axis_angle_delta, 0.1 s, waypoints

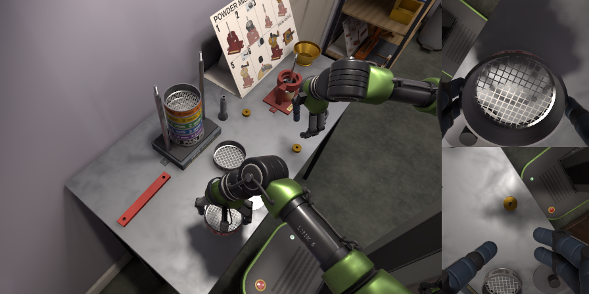R 302 -119 153, 0 0 -100, -87 50 0, 38, tips 0 -28 145, 12 27 147, -12 27 147. L 329 197 69, 0 0 -100, 85 52 0, 97, tips 0 56 145, 12 -58 147, -12 -58 147. Base. Camera 170 432 785, 34 -45 -82, -78 -62 2

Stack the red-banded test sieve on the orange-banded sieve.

right position: 0.1 -0.1 0.0; gripper: 3.8; thumb: 0.0 0.0 0.0; index: 0.0 -0.1 0.0; middle: 0.0 0.0 -0.1
left position: 3.4 -3.6 7.4; rotation: 0.11 0.87 -0.48 0.2; gripper: 8.4; thumb: 0.0 -2.1 0.0; index: 0.0 1.8 0.1; middle: 0.0 1.8 0.1
base: -0.1 0.0 0.0
